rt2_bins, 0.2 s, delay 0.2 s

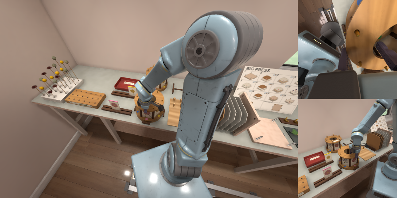R 362 68 941, 1 0 -100, 86 -51 1, 64. Base. Head -18 49. Camera 15 160 1457, 63 -20 -75, -31 -95 0

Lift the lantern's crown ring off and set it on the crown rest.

0 128 128 128 128 128 128 178 128 128 128 128 128
